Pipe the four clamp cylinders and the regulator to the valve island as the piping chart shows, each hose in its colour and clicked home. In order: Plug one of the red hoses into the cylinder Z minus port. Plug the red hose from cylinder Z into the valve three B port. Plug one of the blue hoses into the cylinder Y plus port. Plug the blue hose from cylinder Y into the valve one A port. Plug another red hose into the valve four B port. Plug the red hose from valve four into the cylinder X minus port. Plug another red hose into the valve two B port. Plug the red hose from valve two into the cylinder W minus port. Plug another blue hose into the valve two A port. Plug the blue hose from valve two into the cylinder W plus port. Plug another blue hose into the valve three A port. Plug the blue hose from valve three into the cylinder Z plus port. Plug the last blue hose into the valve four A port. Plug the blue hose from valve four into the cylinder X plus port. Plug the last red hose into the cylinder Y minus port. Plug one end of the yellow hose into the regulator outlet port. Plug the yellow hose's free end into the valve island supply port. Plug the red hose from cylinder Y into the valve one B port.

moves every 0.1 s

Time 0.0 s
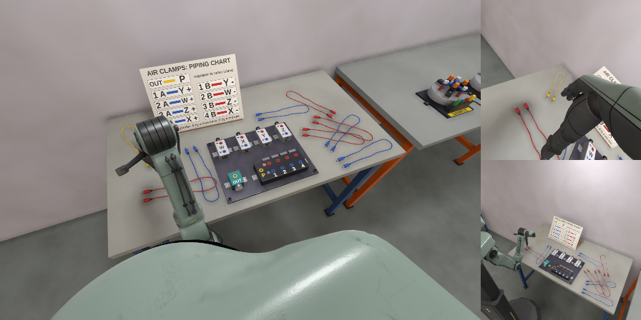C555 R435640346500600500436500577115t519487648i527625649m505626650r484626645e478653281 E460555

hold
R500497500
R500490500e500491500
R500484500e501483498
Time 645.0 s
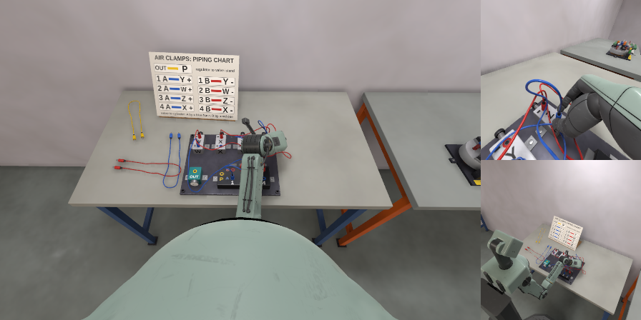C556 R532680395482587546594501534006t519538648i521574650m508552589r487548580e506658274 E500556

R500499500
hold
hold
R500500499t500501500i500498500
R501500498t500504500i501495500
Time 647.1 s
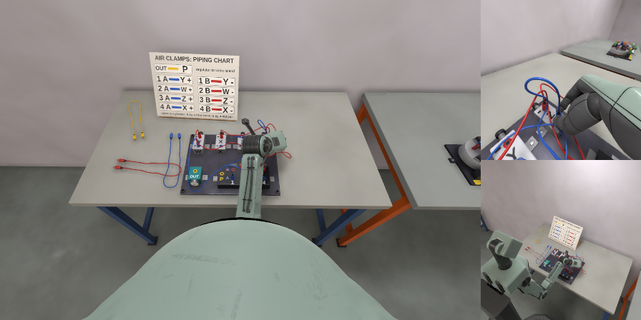C556 R532681397483587547594500534000t519543648i522568650m508553577r487550568e506658274 E500556

Rm500501499r500501499
hold
hold
R500513500
R500514500
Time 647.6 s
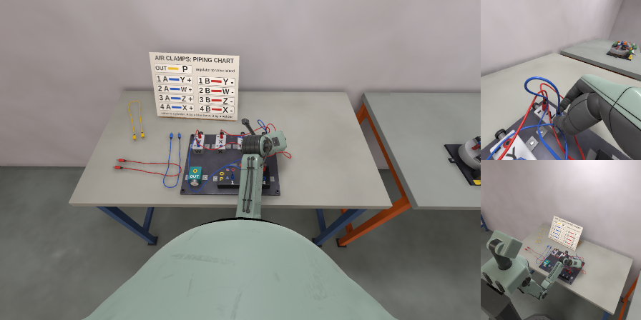C556 R532681397483587547594500534000t520543648i522568650m508554576r487551568e506658274 E500556

R501515500
R501515499
hold
hold
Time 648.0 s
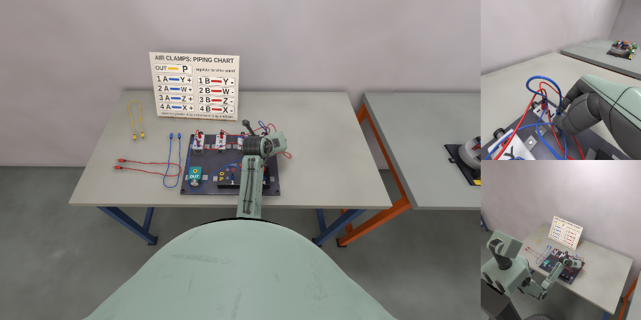C556 R532682396483587547594501534000t520543648i522568650m508554576r487551568e506658273 E500556

hold
R500505501t503530487i505470486m500500501r500500501
R499500501t501516494i502485494m500501504r500498505
R499499501t500499499i499503499m500497508r500500508
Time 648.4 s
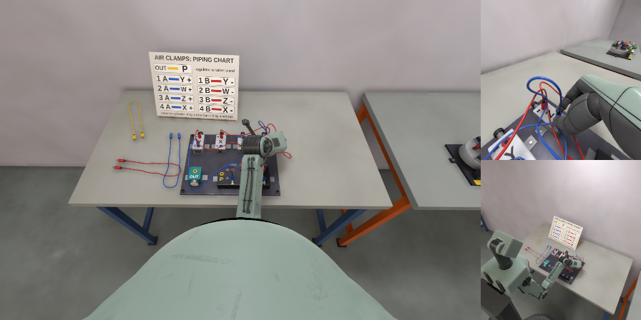C556 R532681395483587546594501534000t519542648i522568650m508554577r487551569e506658273 E500556

Rt500492500i498509500m500496509r500498510
R500498499t501492500i499510500m500499509r500498508
R501495498t501492501i499509501
R502490495t500497501i499503501m500501502
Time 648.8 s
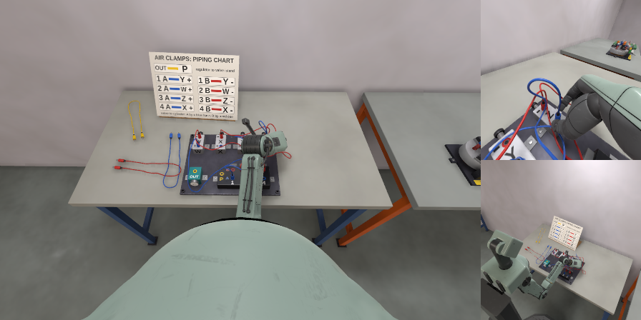C556 R532680395483587546594501534013t520534648i521579650m508552588r487548580e506658273 E500556

R503483493m499500502
R504475490t500501500i500498500
R504469489t500501500
R504469489
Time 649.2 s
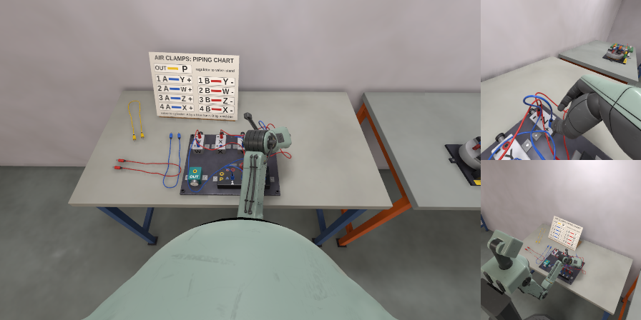C556 R534670391483587546594501534012t519534649i520578650m508552590r487548580e507658273 E500556

R503471491
R502478493499500500500
R502486496
R501493498
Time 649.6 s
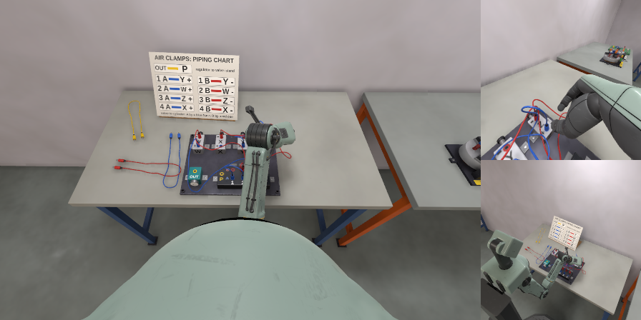C556 R535659388483587546594501534012t519534649i521578650m508552590r487548580e507657275 E500556

hold
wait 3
Rt500499500i500502500
Rt500489502i499514502
Rt499473503i498530502
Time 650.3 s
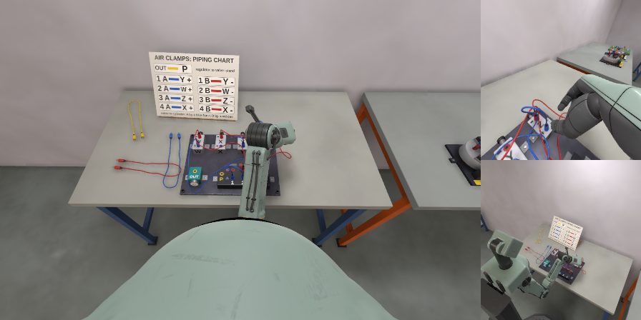C556 R535659387483587545594501534016t519532649i520581651m507552590r487548580e508657276 E500556

Rt500461500i499539499
Rt500464497i500533496
Rt501477496
hold
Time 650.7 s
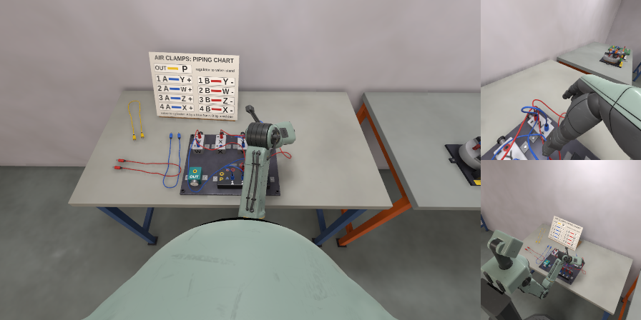C556 R535659387483587545594501534078t519490648i520622649m507552590r487548580e508657276 E500556

hold
hold
R497500502500498500500t500505501i500496501
R494500503499495500500t500509501i500492501
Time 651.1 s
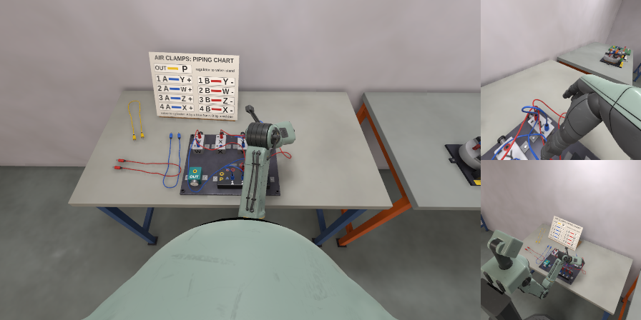C556 R534659388482587545594501535080t520488648i520622649m507552590r487548580e508657276 E500556

R490501504497490499500t500511501i500490501
R487501506497486498500t500511500i500493499
R482501509496481498500t500510500
R478501510495478497500t500511500
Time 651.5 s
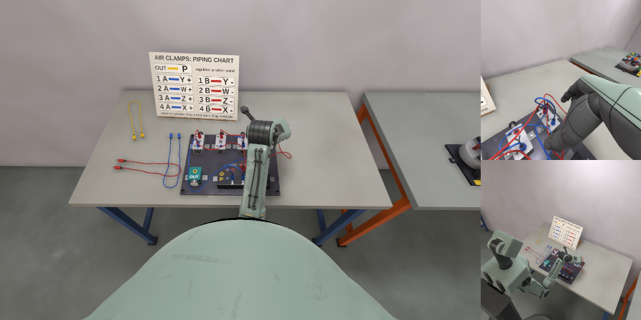C556 R529660390477590538586501550061t520501649i520608652m507552590r487548580e508656278 E500556

R475501511496476496500t500509499i500498499
R474501512496475496500t500510493i500494500
R474500512496475496500t501511485i500491496
R472501511496474495500t502510483i500490490
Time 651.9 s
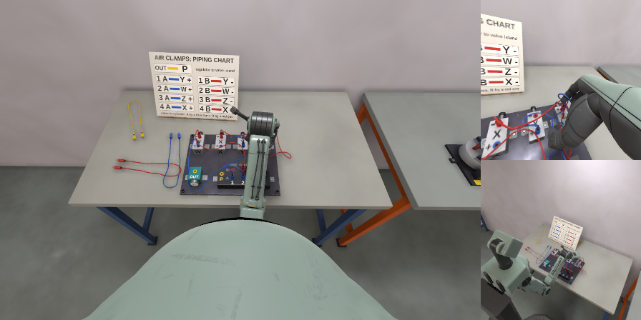C556 R516661395472594519558501581042t520516642i520602650m507552590r487548580e509654284 E500556

R470500512497474495500i501490485
R468499513498475495500t501506493i502491484
R463497514499475494500t500508497i502491490
R458493516500475494500t500510498i502490495
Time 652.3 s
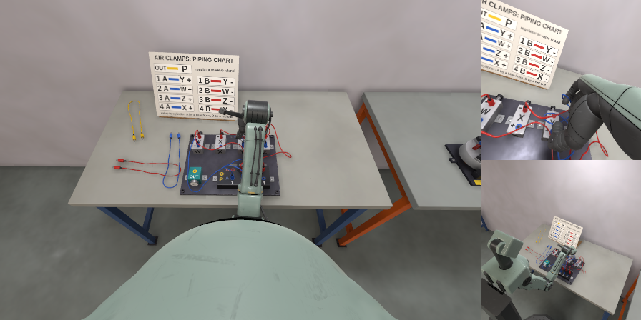C556 R504661399475597506527501596029t522524630i521590633m507552590r487548580e507650292 E500556

R452490518500474494500t500508499i501490498
R445486519502473494500
R446490517502474493500t501501500i501496500
R451496515502474494500t500499500
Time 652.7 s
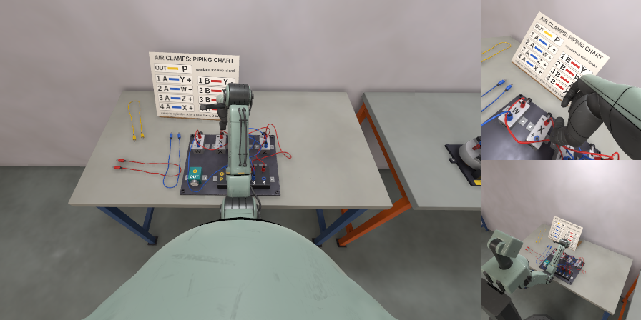C556 R481658407486599497483501599014t522533628i523580630m507552590r487548580e502643304 E500556

R458498515502475495500t500500501i500498500
R461500514503475495500t500499500i500499500
R460502513504475495500t500503499i500495498m501500498r500501499
R458502512504475495500t500501500i500499500m501500500r500501500
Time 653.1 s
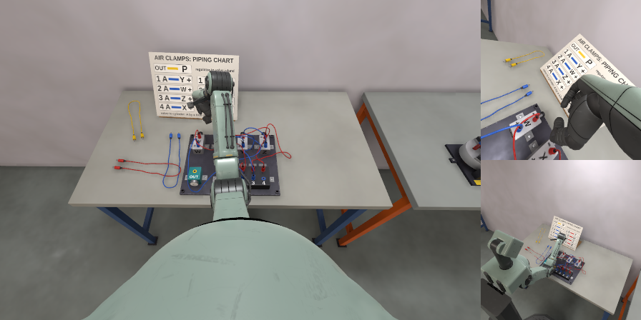C556 R462658413496600497447501585013t522533629i523578630m508552590r487548580e494635314 E500556

R459502512505475496500t500503499i500498499
R461503512505476496500t500501501i500502501
R465506511505478497500t500501500
R468509510505480498500
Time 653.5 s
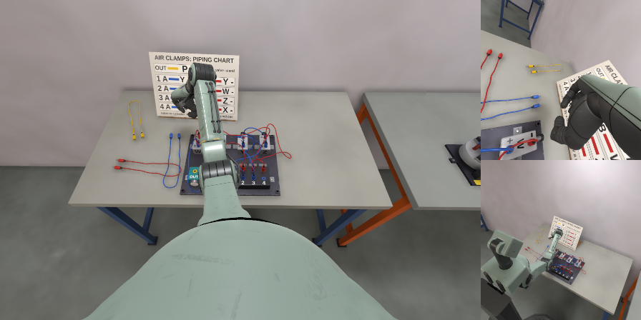C556 R445659418503600503419501559011t522535629i524577630m508552590r487549580e487625322 E500556

R472513508505482498500
R476516507504484499500
R481519506504487499500
R485520505503489500500
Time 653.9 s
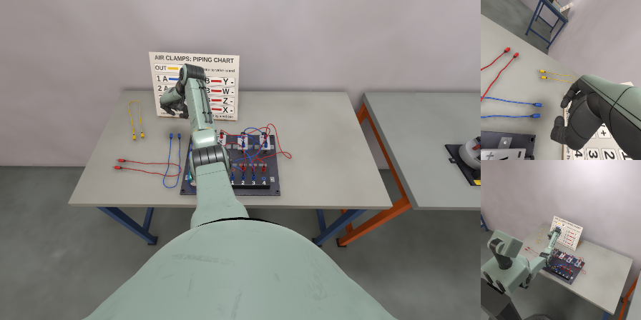C556 R434666422505599510407501537011t522535629i524578631m508552590r487549580e483617327 E500556

R488519503502491500500
R490515503503493500500
R493510502502496500500
R497506501501498500500
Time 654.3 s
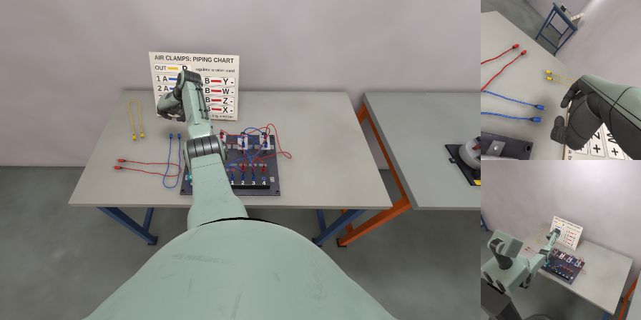C556 R429673423504599513403500526011t522535629i524578631m508552590r487549580e480611330 E500556

R499503501
hold
hold
hold
hold
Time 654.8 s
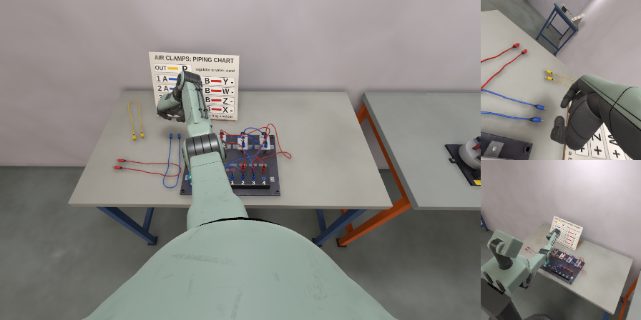C556 R429674424503599514403500525011t522535629i524578631m508552590r487549580e480610330 E500556

R500503500502500500500
R500508501504500499500
R499515502506500498500
R498521504509500497500
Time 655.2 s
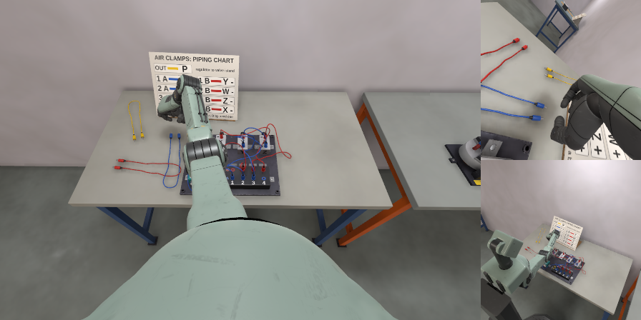C556 R429677425505598520403500525011t522535629i524578631m508552590r487549580e480614328 E500556

R497527504511500497500
R497531504513501497500
R498530504513501497500
R499526503511500497500
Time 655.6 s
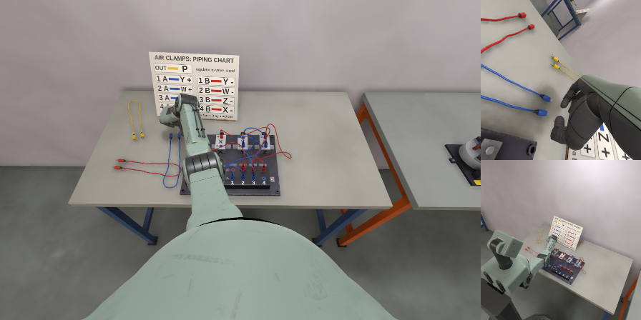C556 R428690427510593536403500526011t522535629i524578631m508552590r487549580e479621322 E500556

R499521501508500497500
R499517499506500498500
R501511496
R502506493502500500500
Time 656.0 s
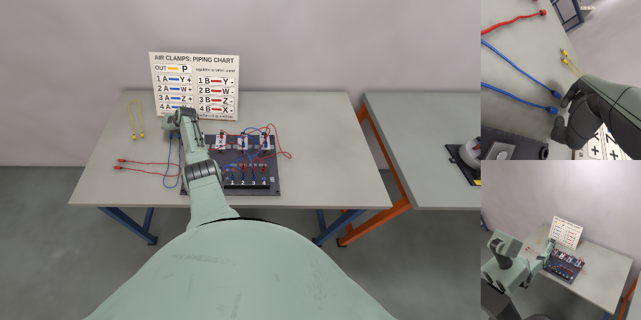C556 R428697427512589544403501526011t522535629i524578631m508552590r487549580e478625319 E500556

R502503491
R502502491501500500500
R502502492
R501503493
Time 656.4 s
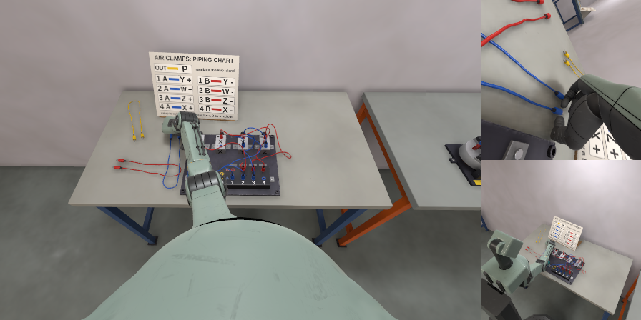C556 R429698424512588546403500526011t522535629i523578631m508552590r487549580e480631314 E500556

R501503496
R501503498
hold
R500503499
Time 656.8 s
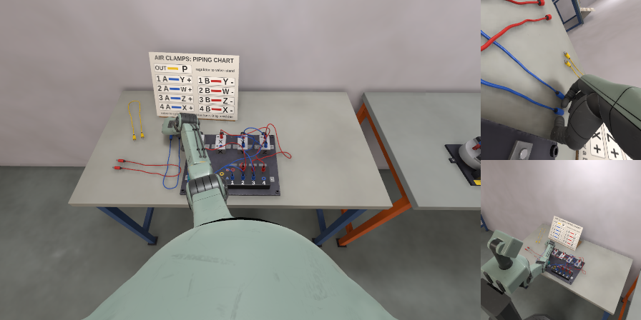C556 R429698423512588546403500526011t522535629i523578631m508552590r487549580e480632313 E500556

hold
hold
R500504499
R500505499i500500499
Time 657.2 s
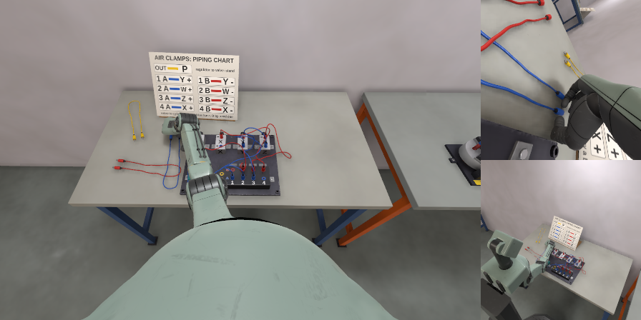C556 R429698423512588546404499526011t522535629i523578631m508552590r487549580e480632313 E500556

hold
hold
Ri500499500
Ri500499501
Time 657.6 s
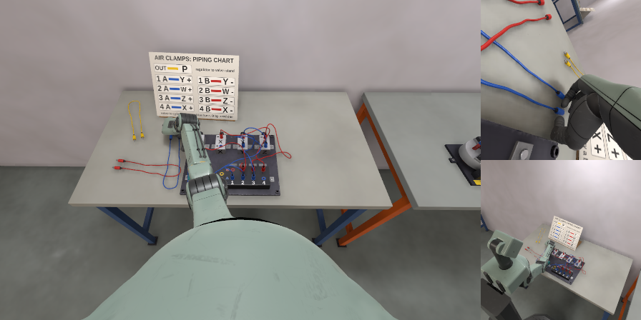C556 R429699423512588546404499526011t522535629i523578630m508552590r487549580e480632313 E500556

Rt500501500
Rt500505500i500496501
Ri501495500
hold
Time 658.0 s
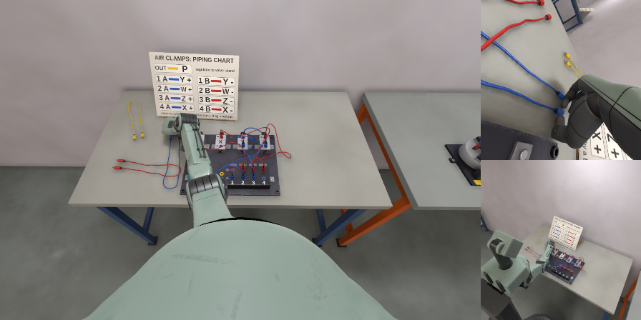C556 R429698423512588546404499526007t522538628i523577631m508552590r487549580e480632313 E500556

Ri501494499
Ri501495500
Rt500501500i501495500
Ri501495500
